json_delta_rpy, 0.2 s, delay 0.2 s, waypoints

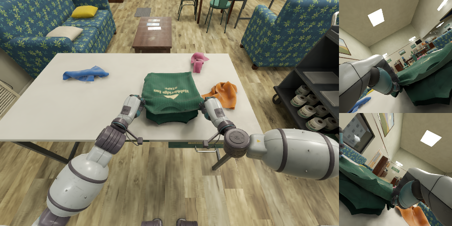R 606 -168 883, 67 14 -73, 72 14 68, 0, tips 21 48 154, 30 64 155, 6 60 154. L 621 144 881, 67 -15 -73, -71 14 -69, 0, tips 22 -49 154, 30 -68 156, 6 -61 155. Base. Head 0 55. Camera 193 0 1421, 57 0 -82, 0 -100 0

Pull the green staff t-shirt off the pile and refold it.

{"right": {"position": {"x": 8.0, "y": -2.0, "z": 40.0}, "rotation": {"roll": 0.3, "pitch": -1.4, "yaw": -1.0}, "thumb": {"thumb_x": 1.7, "thumb_y": 19.7, "thumb_z": -6.7}, "index": {"index_x": -1.1, "index_y": -14.8, "index_z": -5.9}, "middle": {"middle_x": -0.3, "middle_y": -4.7, "middle_z": -2.1}}, "left": {"position": {"x": 6.0, "y": 2.0, "z": 40.0}, "rotation": {"roll": -0.1, "pitch": -1.3, "yaw": 1.2}, "thumb": {"thumb_x": 1.8, "thumb_y": -20.7, "thumb_z": -7.6}, "index": {"index_x": -0.8, "index_y": 14.7, "index_z": -5.9}, "middle": {"middle_x": 0.6, "middle_y": 6.2, "middle_z": -3.0}}, "base": {"forward": 0.9, "left": 0.5, "turn_left": 0.0}, "head": {"pan": 0.0, "tilt": -0.1}}
